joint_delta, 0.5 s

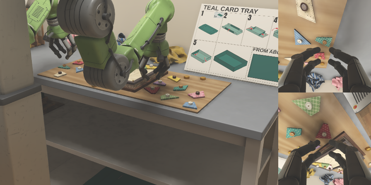R joints -1 -15 28 107 146 132 3, 453 -129 67, 24 25 -94, -71 70 0, 22, tips 18 -19 147, 18 19 147, -18 18 146, -18 -18 146. L joints 20 -19 43 91 144 118 39, 485 324 66, 34 5 -94, -12 99 0, 22, tips 19 19 147, 18 -19 147, -18 -18 146, -18 18 146. Torso joints 736. Base. Camera -603 -762 476, 78 51 -37, 55 -84 0

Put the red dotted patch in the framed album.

R499499489502510478515501i500501500m500500500r500500500 L500501499499501499501501t500501500i500500500m500500500r500500500 B500500500
